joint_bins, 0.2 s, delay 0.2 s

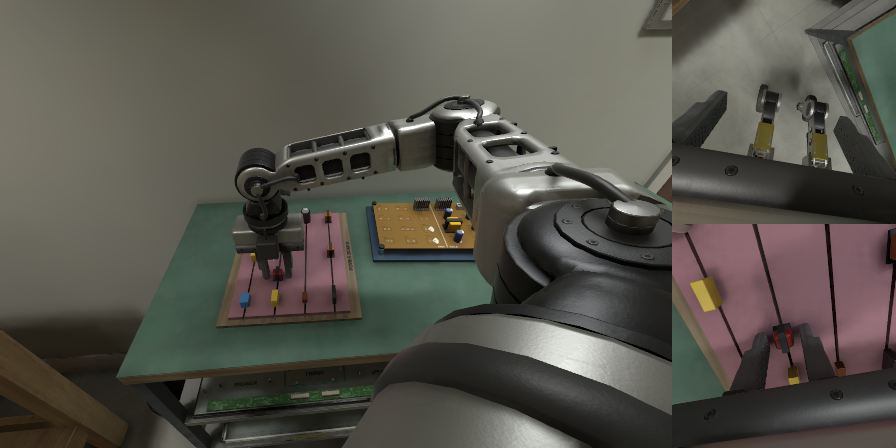R joints 79 61 -92 107 -99 80 -87, 417 -278 853, 0 0 -100, -72 -69 0, 32. L joints 105 37 -91 111 -76 93 -106, 388 113 1022, 0 0 -100, 0 -100 0, 110. Torso joints 392. Base. Head -50 40. Camera 95 -65 1275, 49 -59 -64, -77 -64 0

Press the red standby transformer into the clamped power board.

128 128 128 128 128 128 128 0 128 128 128 128 128 128 128 255 128 128 128 128 128 128
